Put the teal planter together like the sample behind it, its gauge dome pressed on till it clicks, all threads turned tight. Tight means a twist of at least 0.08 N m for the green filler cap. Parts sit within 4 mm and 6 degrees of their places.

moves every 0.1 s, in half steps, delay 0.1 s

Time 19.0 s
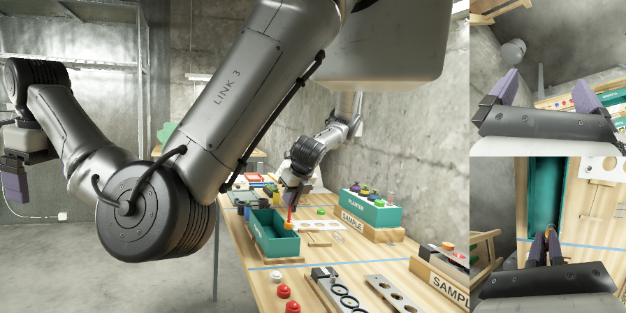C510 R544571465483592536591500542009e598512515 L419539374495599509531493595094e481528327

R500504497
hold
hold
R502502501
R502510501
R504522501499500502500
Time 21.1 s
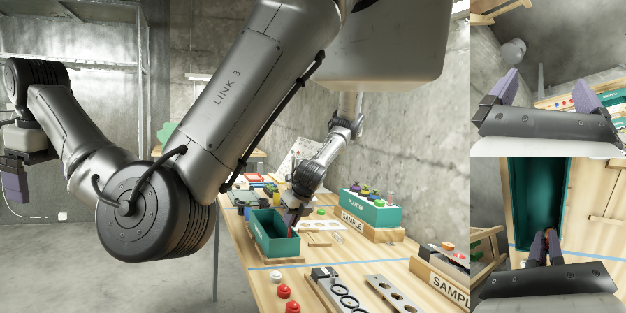C510 R545589467479593530591507542009e601512514 L419539374495599509531493595094e481528327

R494510489514500493500
R497512492
R497514495
hold
hold
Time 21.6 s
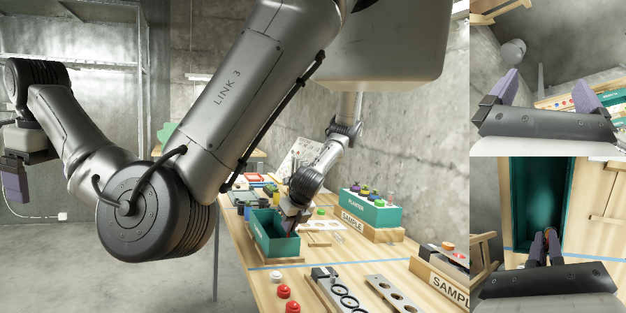C510 R544592465483591538591500542009e597518508 L419539374495599509531493595094e481528327

hold
R500500500500500500517
hold
hold
hold
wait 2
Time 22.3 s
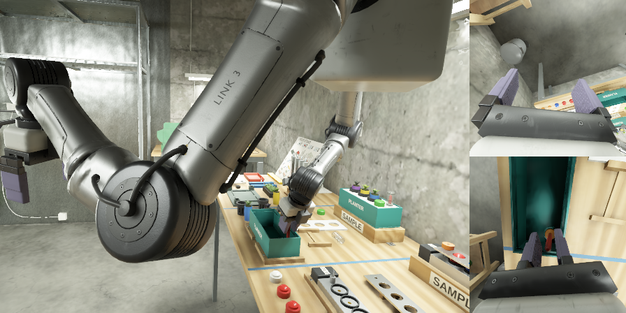C510 R544592465483591538591500542026e597519508 L419539374495599509531493595094e481528327

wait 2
R500484500
R502464504500500500512
R506452526498506499500
R513450556498514499500
R519462588496524499500
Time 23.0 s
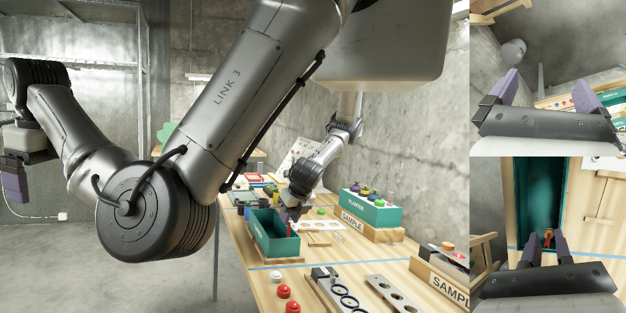C510 R545586467484591538591500541026e598515511 L419539374495599509531493595094e481528327

R528480611494530500500
R530496624496532499500
R530506624497534500500
R529518623497534500500
R530528621498532499500
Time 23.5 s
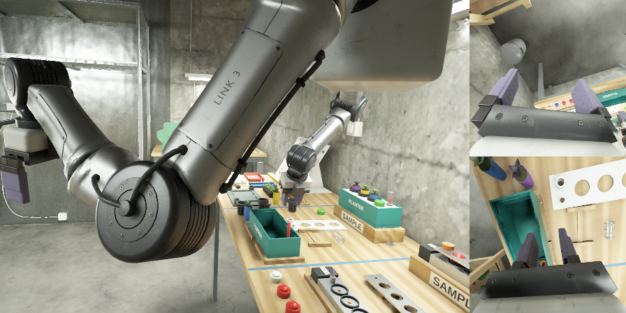C510 R552582499495593537599501512038e605495525 L419539374495599509531493595094e481528327

R527544610498530499500
R522556593500526500500
R516558564500518500500
R510552538500510500500
R504540517
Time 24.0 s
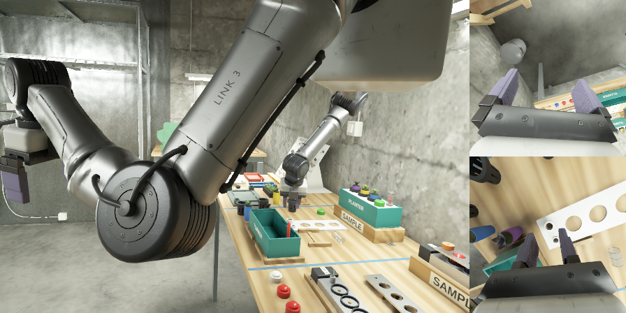C510 R558595523504593536599500489038e606490528 L419539374495599509531493595094e481528327

R500528506
R500516500
R500510500
R502506501
hold
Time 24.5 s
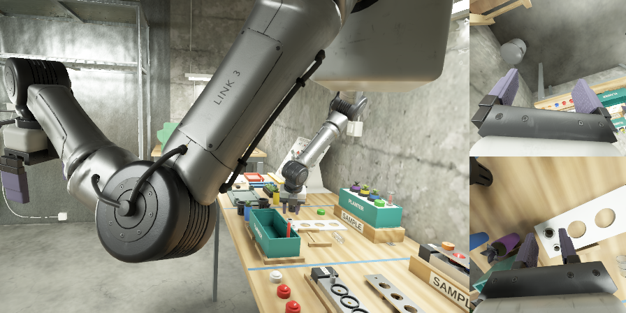C510 R558601525504593536599500488038e605494526 L419539374495599509531493595094e481528327

hold
hold
R500514503500502500500
R500530506
R500538506
R502536507
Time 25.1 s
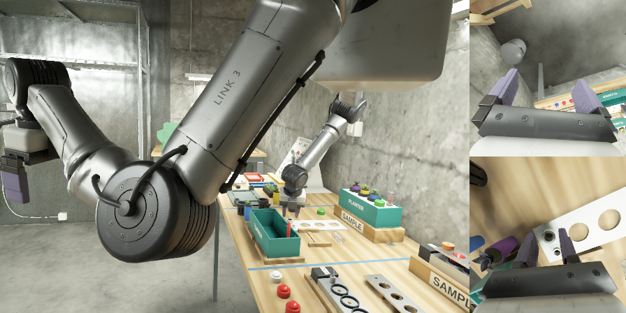C510 R558605525505593536599500487038e605497524 L419539374495599509531493595094e481528327

R500530506
R499520504
R499510502
hold
hold
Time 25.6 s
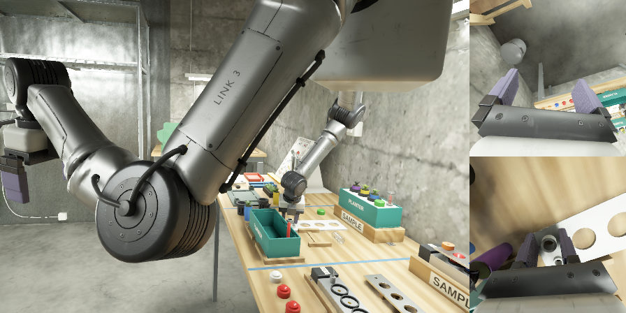C510 R558611526505593536599500487038e603501522 L419539374495599509531493595094e481528327

R500500500500500500462
hold
hold
hold
hold
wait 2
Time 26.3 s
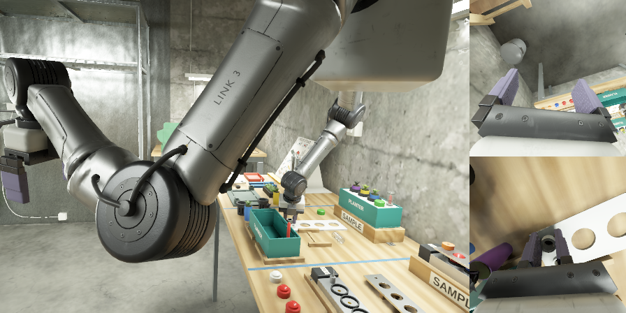C510 R558611527505593536599500487025e603501522 L419539374495599509531493595094e481528327

hold
R500484500
R500466500
R500442497500496500500
R496426486498490499500
R485416463494474498500
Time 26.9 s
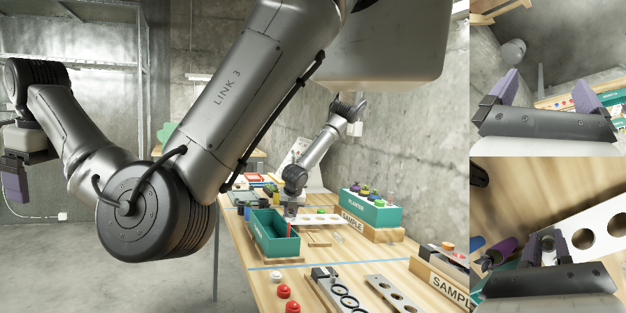C510 R558604526504593536599500489025e605496525 L419539374495599509531493595094e481528327

R474416438490456496500
R467428419488442495500
R463444408488436495500
R460458402491432498500
R460466402492432501500
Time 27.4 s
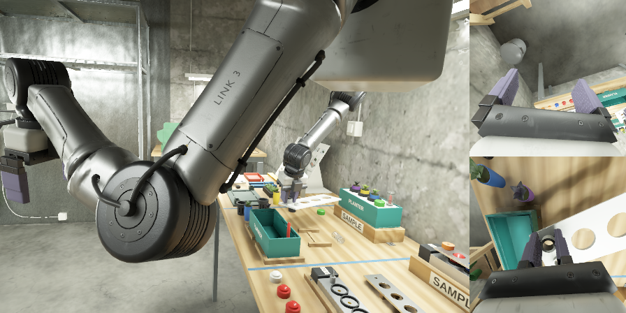C510 R551583507492596527593498535025e606486530 L419539374495599509531493595094e481528327

R463474402493432502500
R462480404496432505500
R462486404499430507500
R462490404502432507500e468544485
R463496408503436508500
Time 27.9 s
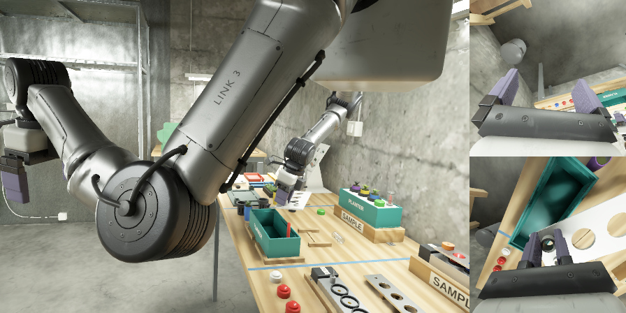C510 R541577481475596513553502585025e602493528 L419539374495599509531493595094e481528327

R464502416505440510500
R474508432505452510500
R481510452505466507500
R488512471503478505500
R493512483502488501500
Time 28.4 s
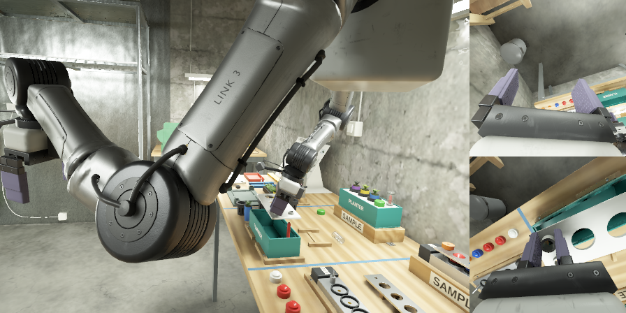C510 R534578462464593504512500599025e594504523 L419539374495599509531493595094e481528327

R497508492500496500500
R500506497500498500500
hold
hold
R500500500
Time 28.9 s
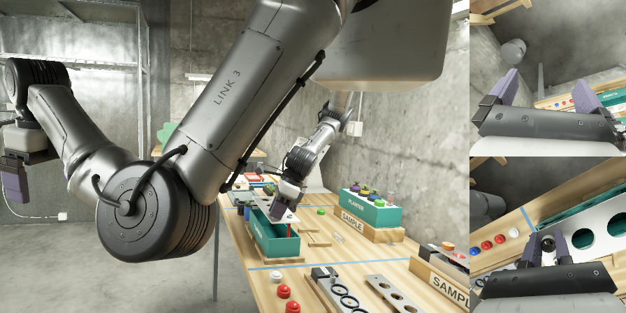C510 R533580461464593502508500600025e593506521 L419539374495599509531493595094e481528327

hold
R500500500502500501500
R500502503
R499504504503500500500
R499508504
R499512502
R500518500
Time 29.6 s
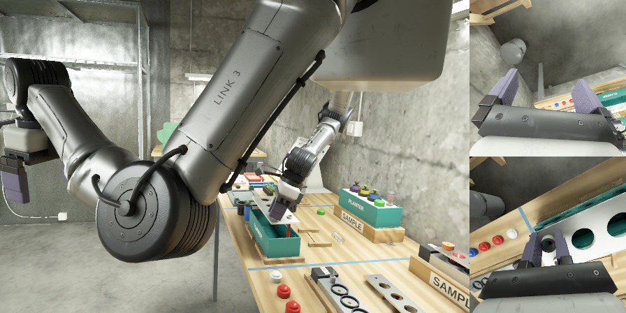C510 R533581461463593504508499600025e593506521 L419539374495599509531493595094e481528327

R500524500
R502526501503500497500
R502526501507500492500
R502524501508500491500
R500524503506500490500
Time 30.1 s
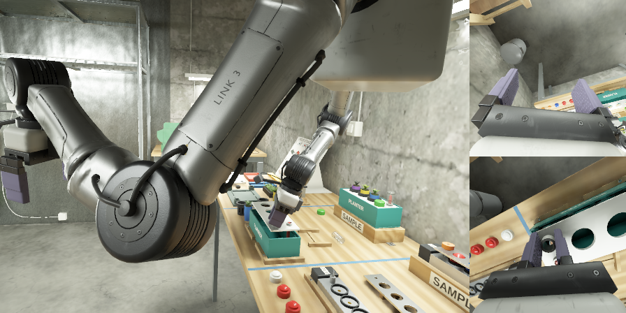C510 R533588462466594505507497600025e592509519 L419539374495599509531493595094e481528327

R502522504
R500518503
R501510496
R501504493
R500500494498500499500
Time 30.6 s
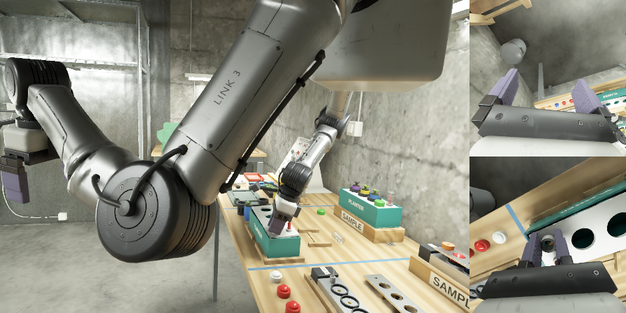C510 R533593462470595508507494600025e590512517 L419539374495599509531493595094e481528327

R498500499494500498500
R494500500
R492502501499500502500
R494504500498500509500
R502508501498500514500
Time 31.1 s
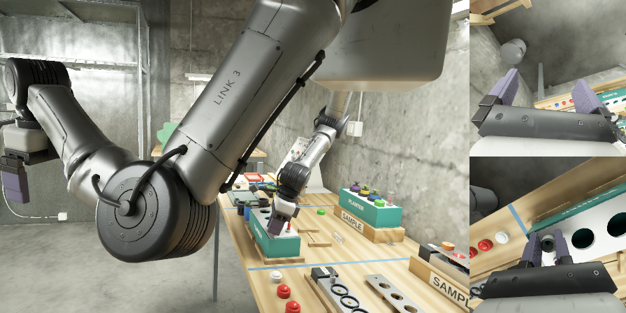C510 R532593461471595505507497600025e589512517 L419539374495599509531493595094e481528327

R503508503498500511500
R504508501499500507500
R504508501
hold
hold
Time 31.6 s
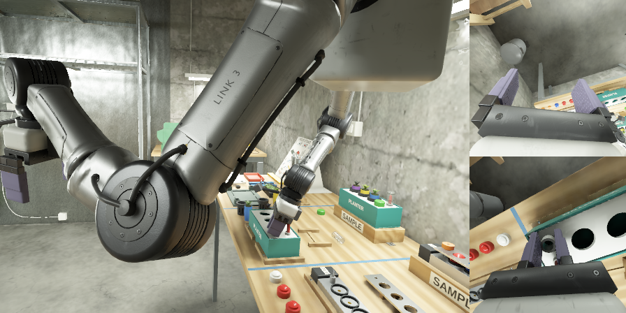C510 R532594461463593503507500600025e592511517 L419539374495599509531493595094e481528327

R504504501
R504500501501500498511
hold
hold
hold
hold
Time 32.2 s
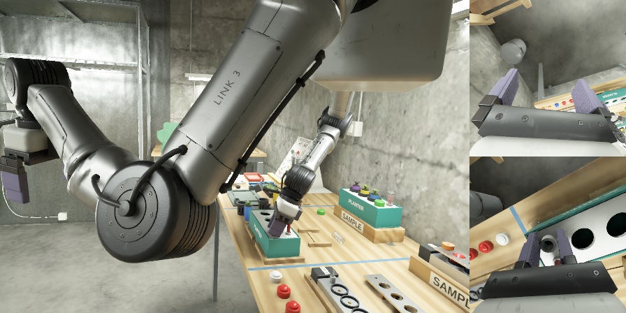C510 R533594461463593503507499600031e592511517 L419539374495599509531493595094e481528327

hold
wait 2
R500482500
R500464503500502500500
R508444515496508499500
R521436531491520498519
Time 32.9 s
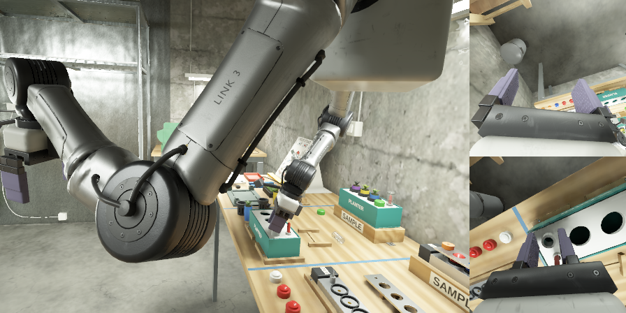C510 R533589462463593504509499600036e592510518 L419539374495599509531493595094e481528327

R543446561485540495500
R562468588478560492500
R573486602475570492500
R574496607477572490500
R574502607478572489500
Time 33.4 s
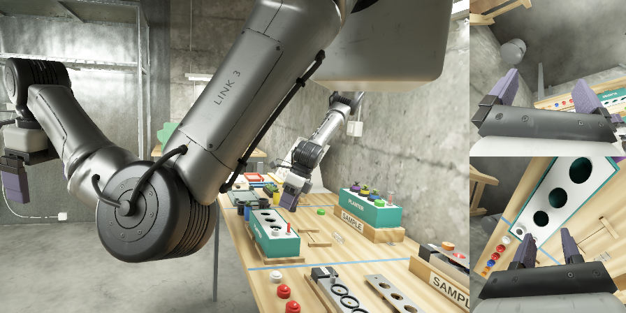C510 R547579482471596503553514584049e604490528 L419539374495599509531492595094e481528327

R573506608479574490500
R574510607481574491500
R574514604482574490500
R573516605485574490500
R573518605486574488500
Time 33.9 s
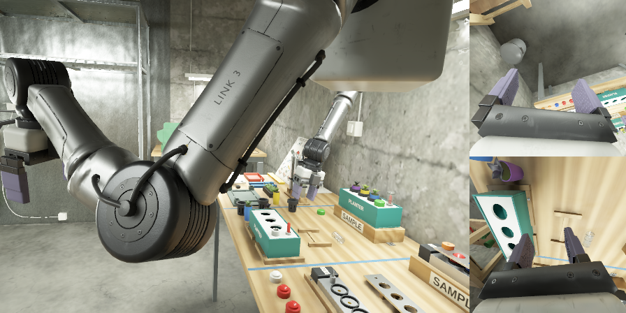C510 R567582510481598501594517528055e612468533 L419539374495599509531493595094e481528327

R574522604489572488500
R571526601491570489500
R562526588492562491500
R551524576494554492500
R545524568497550492500
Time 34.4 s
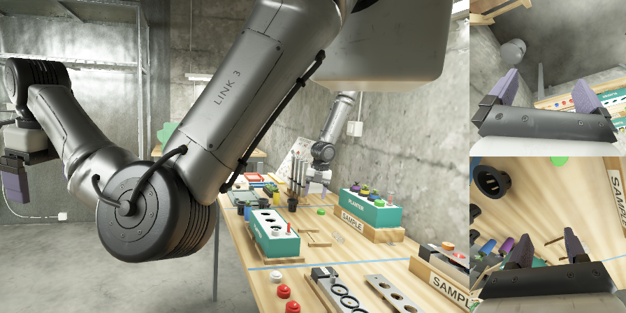C510 R585588536491600501593508465055e612463534 L419539374495599509531493595094e481528327

R546528566497548492500
R547534565497548492500
R541536559498544493500
R535538548500536494500
R524534534501524496500
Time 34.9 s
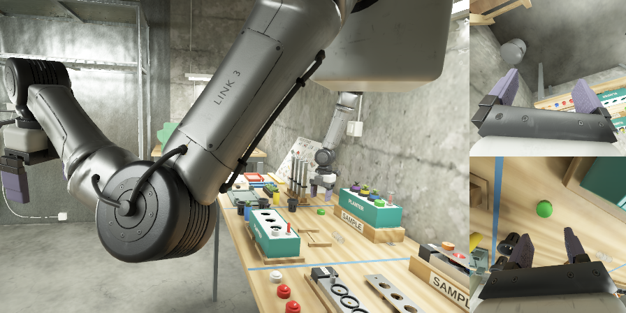C510 R595595552498600500573502432055e611471533 L419539374495599509531493595094e481528327

R514526517500514497500
R506518508
R505514504500502500500
R502508501
R500504500
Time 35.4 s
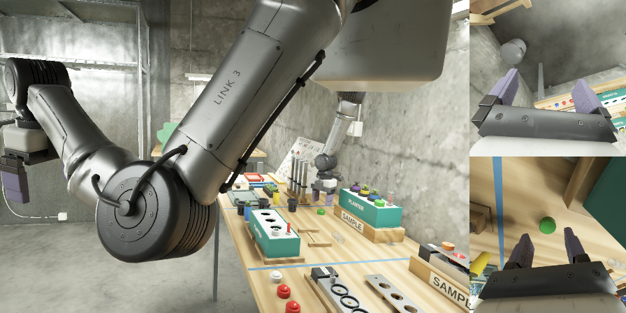C510 R599602557500600500564500423055e611479531 L419539374495599509531493595094e481528327

hold
hold
hold
R499514502
R499530502
R498540499498500499500
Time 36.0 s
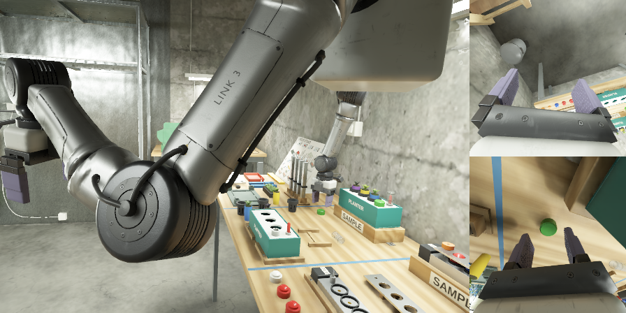C510 R599603558500600500564500423055e611481530 L419539374495599509531493595094e481528327

R498538499
R500530500
R500520500
R502510501
hold
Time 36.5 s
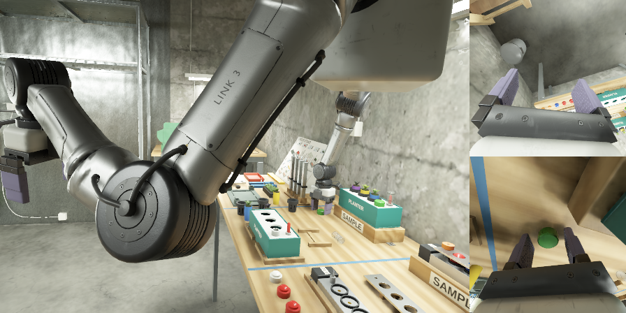C510 R599612557500600499564500423055e609491526 L419539374495599509531493595094e481528327

hold
R500498500501500498460
R500500500501500498460
R500500500500502500460
hold
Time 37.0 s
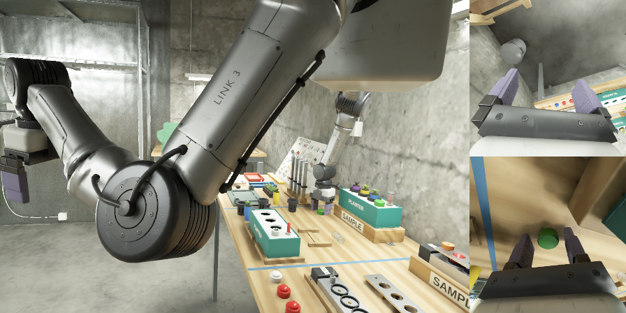C510 R599612557501600500564500423053e609491526 L419539374495599509531493595094e481528327

R500500500500500500460
R500500500500500500460
hold
hold
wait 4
R500482500500498500500
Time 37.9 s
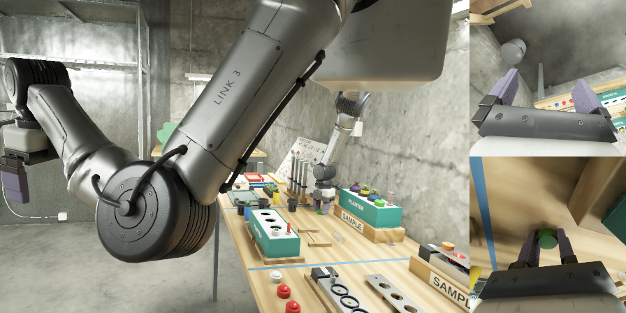C510 R599612557501600500564500423033e609491526 L419539374495599509531493595094e481528327

R497462497500496500500
R486442485502486501500
R476432466502476504500
R469436450500468506500
R466448444500464506500
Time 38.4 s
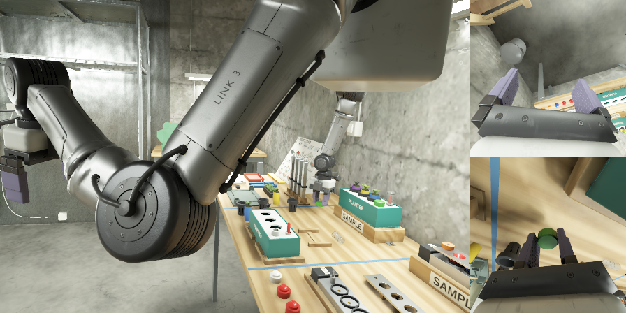C510 R596599553499600501573502432033e610477531 L419539374495599509531493595094e481528327

R462456440502460504500
R460460436503456505500
R455462432503452505500
R452464427505450507500
R444464415508440507500
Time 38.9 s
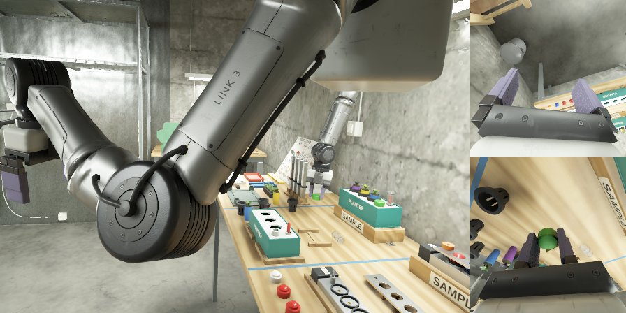C510 R585588536494600502594507466033e612464534 L419539374495599509531493595094e481528327

R438464404510432506500
R431468396510428506500
R430472395510426506500
R431476393513426506500
R431480393516426506500
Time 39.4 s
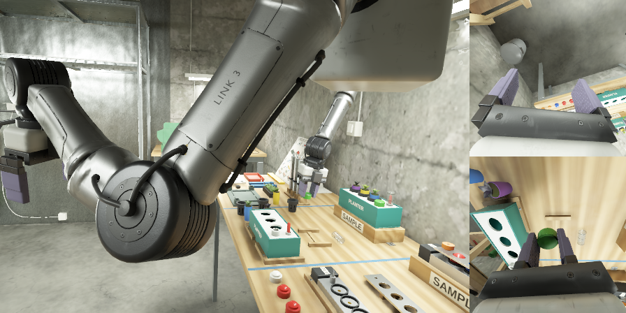C510 R568579509486599505595512529033e612465534 L419539374495599509531493595094e481528327

R431484393517426504500
R430488395517426504500
R430496392519426503500e475602471
R431504393520428501500
R434514396521430503500
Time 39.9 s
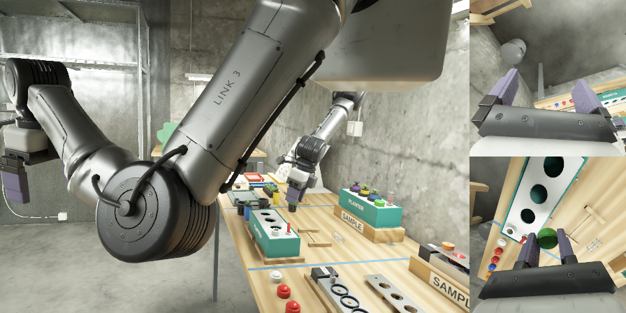C510 R550576480477597509554505584033e607485529 L419539374495599509531493595094e481528327

R438522407519436503500
R454530428514452502500
R470534453510468501500
R486532477506482500500
R494524489503492500500
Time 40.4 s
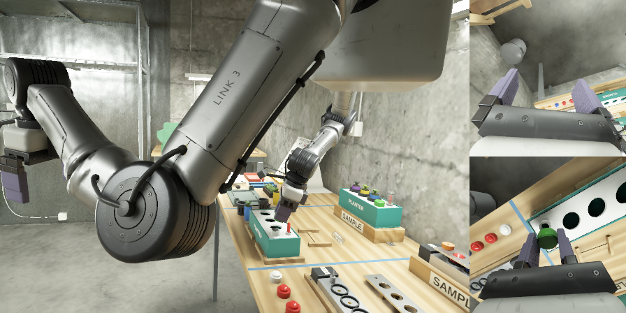C510 R537583461471595511512492599033e596509519 L419539374495599509531493595094e481528327

R498516496
R500510500
R502506501500500500500
hold
R500500500
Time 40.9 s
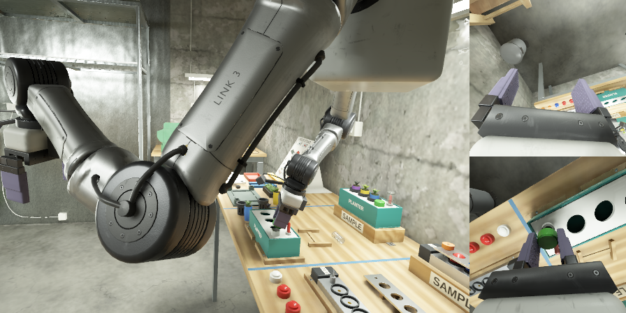C510 R537586460471595511510492599033e594511517 L419539374495599509531493595094e481528327

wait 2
R502506501
R502512501
R502516501
R500514500
R500512500
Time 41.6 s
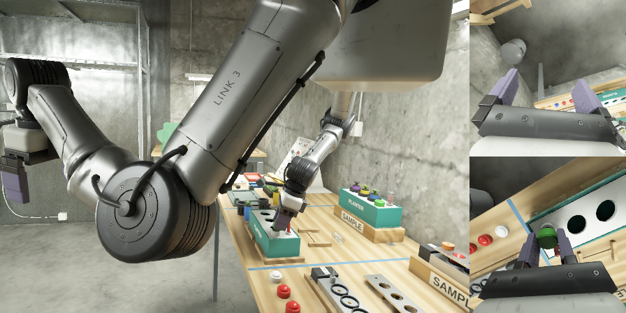C510 R537588461471595511510492599033e594512516 L419539374495599509531493595094e481528327

R500508500
R496504502500500497500
R492502503498500496500
R489500504497500492500
R490500505495500488500
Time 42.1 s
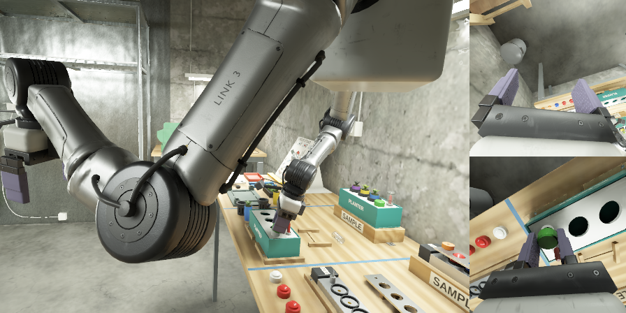C510 R536590461472595511510492599033e593512516 L419539374495599509531493595094e481528327

R495502503494500482500
R496502502493500478500
R497502500492500475500
R499502502491500477500
R500504500493500481500
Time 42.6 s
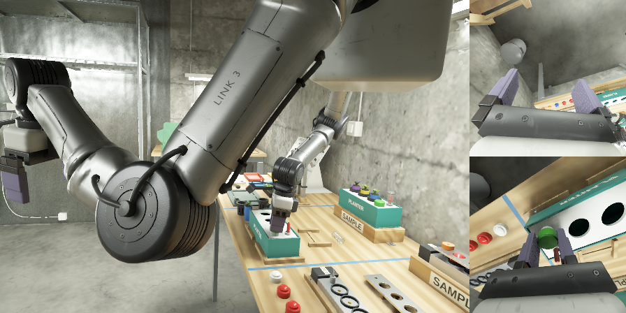C510 R535591461489599504509496600033e587512517 L419539374495599509531493595094e481528327

R501506498493500486500
R501508498498500493500
R503508500500500497500
hold
hold
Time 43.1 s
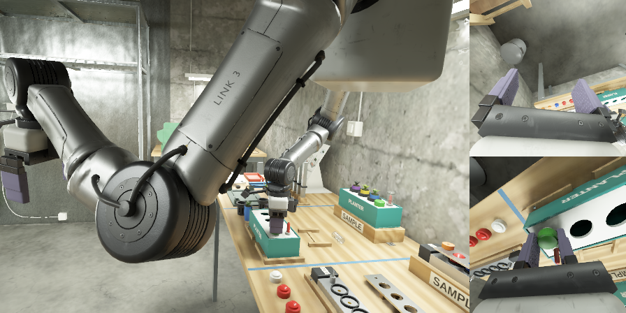C510 R535592461500600501509499600033e584513517 L419539374495599509531493595094e481528327

R503502500500546500500
R503502500500592500500
R503504500500612500500
R500504500500614500500
R500504500500614500500
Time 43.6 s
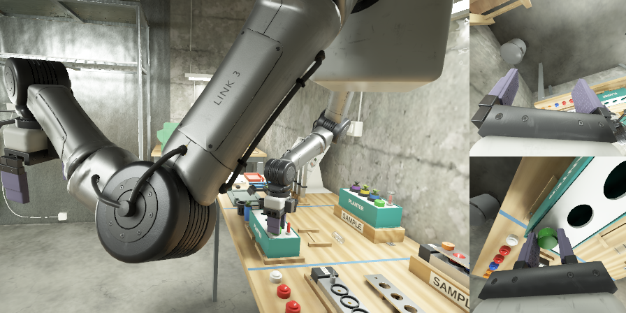C510 R535593461500600500558500582033e589515514 L419539374495599509531493595094e481528327

R500502500500614500500
R500502500500614500500e544524456
R501504498500614500500
R501502498502612501500
R501502498500612500500
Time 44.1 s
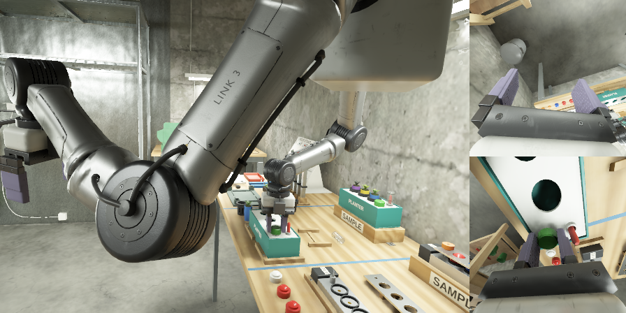C510 R535593461500600500600500490033e600521504 L419539374495599509531493595094e481528327

R501504498500614500500
R500502500502614501500
R501502498502612501500e541528419
R501504498502612501500
R501504498500612500500
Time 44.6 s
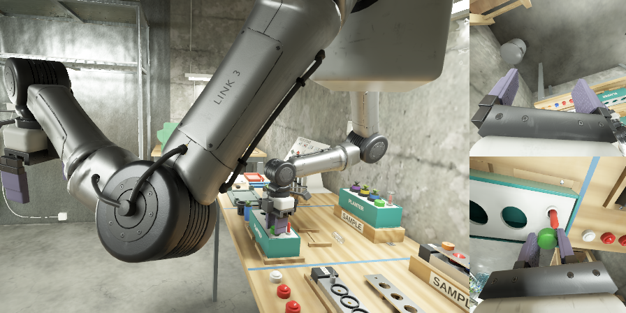C510 R535593461500600500542500409033e610528487 L419539374495599509531493595094e481528327

R500502500500614500500
R500502500502614501500
R501502498502612501500
R500502500500612500500
R498502499500612500500
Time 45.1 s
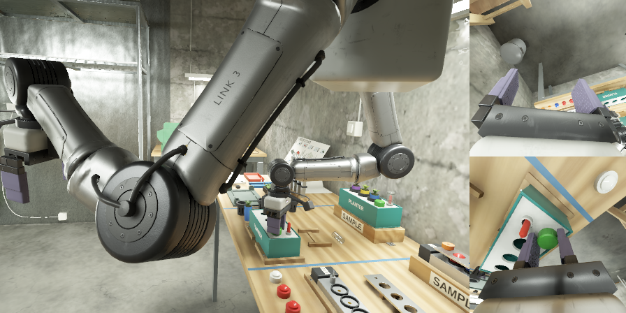C510 R535593461500600500443500418033e616534460 L419539374495599509531493595094e481528327

R498502499500614500500
R498502499500614500500
R498502499500612500500
R498502499500604500510
R498502499501566498506
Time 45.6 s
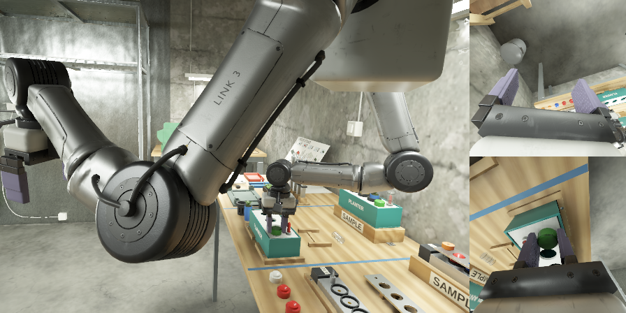C510 R535593461500600500400500508033e609535428 L419539374495599509531493595094e481528327

R498502499501526498500
hold
R499500502502492501500
R497500500499452502500e528504550
R500500500500410500500
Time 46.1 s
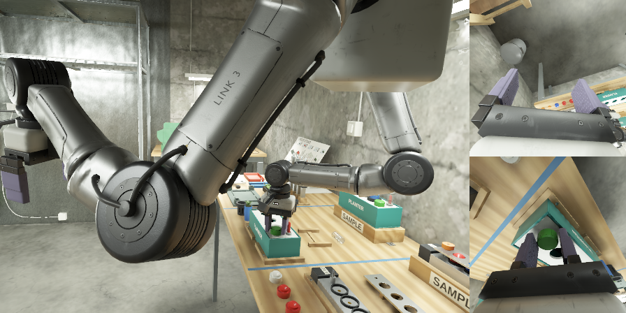C510 R535593461500600500407500537039e605534420 L419539374495599509531493595094e481528327

R500498503500390500500
R500500500500386500500
R498500499500388500500e529498625
R500500500498388499500
R499500502498388499500
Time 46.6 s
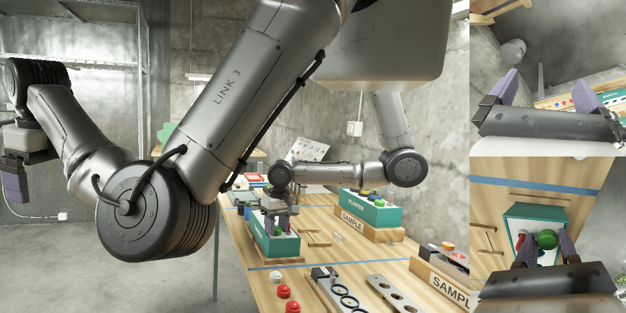C510 R535593461500600501411500454039e615535448 L419539374495599509531493595094e481528327

R499500502499388502500
R500500500500388500500
R500498500498388499500
R498498499498386499500
R500500500498388499500
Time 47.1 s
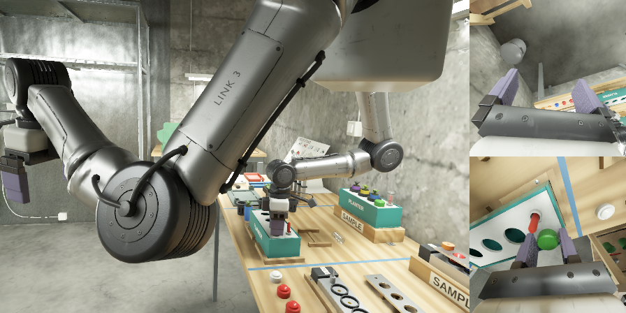C510 R535593461500600501505501400039e613530478 L419539374495599509531493595094e481528327

R500500500500388500500
R500500500500388500500
R500500500498388499500
R500500500498388499500
R499500502500388500500
